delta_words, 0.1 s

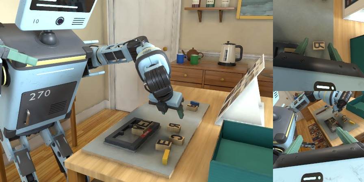R -306 97 623, 59 41 69, 73 9 -68, 110. L 142 339 831, 35 77 53, 83 0 -56, 64. Base. Camera 426, 0 29 96, 100 -1 0

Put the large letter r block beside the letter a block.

R right 0 L right 6 down 5 away 3 ccw 9 B500500500
